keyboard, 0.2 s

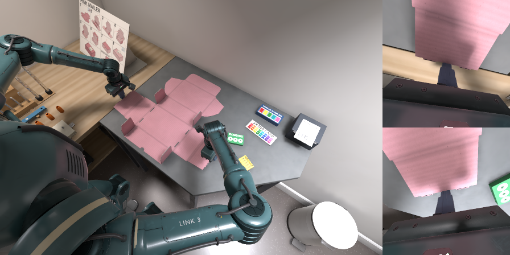R 97 755 287, 11 99 -9, 59 1 81, 0. L -363 754 624, -11 99 9, -58 0 -82, 0. Base. Camera 1594, 0 87 50, 100 0 0

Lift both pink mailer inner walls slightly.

R> a1 r6 w2 k3 l4 L> d1 r7 s1 i3 j4
